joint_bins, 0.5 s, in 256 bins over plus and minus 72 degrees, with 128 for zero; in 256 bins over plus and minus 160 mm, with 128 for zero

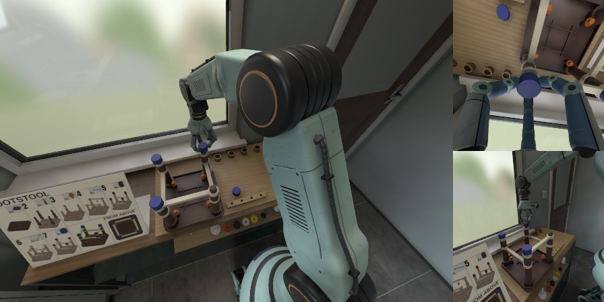R joints -16 27 87 0 63 -57, 515 150 259, -2 1 -100, 30 95 1, 33, tips 0 -25 145, 22 14 146, -20 11 146. Torso joints 313. Base. Camera 44 187 743, 63 -19 -75, -29 -96 0

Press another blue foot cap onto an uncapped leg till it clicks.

128 131 131 128 122 128 30 128 128 128 128 128 128 128 128 128 128 128 128 128
